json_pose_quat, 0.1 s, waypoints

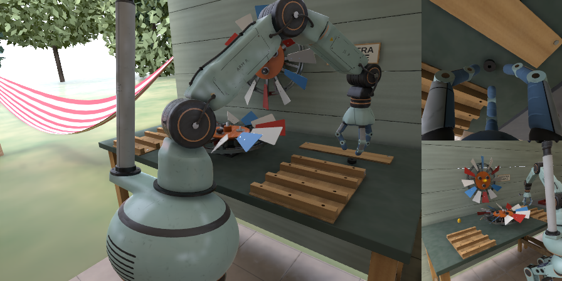R 496 -274 54, 1 0 -100, 0 -100 0, 49, tips 0 -32 146, 28 16 146, -28 16 146. Base. Camera -472 -474 390, 70 64 -31, 66 -75 -6
{"arm": {"position": [0.496, -0.274, 0.054], "rotation": [0.002, -1.000, 0.002, -0.005], "gripper": 0.049, "thumb": [0.000, -0.032, 0.146], "index": [0.028, 0.016, 0.146], "middle": [-0.028, 0.016, 0.146]}, "base": [0.000, 0.000, 0.000]}

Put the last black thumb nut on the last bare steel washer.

{"arm": {"position": [0.494, -0.271, 0.037], "rotation": [0.009, -1.000, 0.004, -0.003], "gripper": 0.029, "thumb": [0.000, -0.027, 0.144], "index": [0.020, 0.012, 0.144], "middle": [-0.020, 0.011, 0.144]}}
